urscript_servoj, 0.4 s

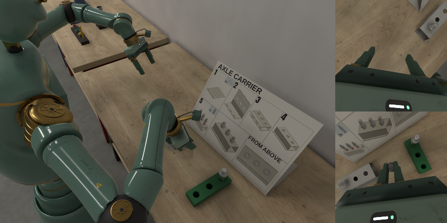R joints 73 85 -66 136 -151 94 42, 442 -382 138, 48 -16 -86, -30 -95 1, 15. L joints 102 37 -92 102 -111 71 -15, 546 72 153, 24 -41 -88, -87 -49 -1, 86. Torso joints 277. Base. Camera 116 -740 785, 39 58 -71, 82 -57 -2
servoj([1.2695, 1.4907, -1.1518, 2.3694, -2.6305, 1.6376, 0.7371]) # right
rq_move(221) # right
servoj([1.7740, 0.6485, -1.6063, 1.7855, -1.9413, 1.2386, -0.2575]) # left
rq_move(55) # left
set_torso([0.277])
set_base([0.000, 0.000, 0.0000])

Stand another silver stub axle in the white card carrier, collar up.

servoj([1.4110, 1.2497, -1.2940, 2.4519, -2.7065, 1.7287, 0.6935]) # right
rq_move(255) # right
servoj([1.7722, 0.6492, -1.6064, 1.7853, -1.9412, 1.2368, -0.2579]) # left
set_base([0.000, 0.000, 0.0001])
